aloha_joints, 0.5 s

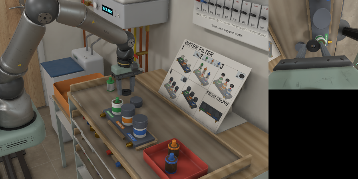R joints 64 32 60 111 -34 57 -78, 480 -135 138, 0 0 -100, -100 0 0, 48. Torso joints 523. Camera -64 -1145 752, 44 76 -47, 86 -50 0
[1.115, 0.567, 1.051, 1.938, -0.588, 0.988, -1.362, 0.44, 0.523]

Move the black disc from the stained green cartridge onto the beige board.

[0.909, 0.836, 0.877, 1.672, -0.743, 1.000, -1.343, 0.35, 0.523]
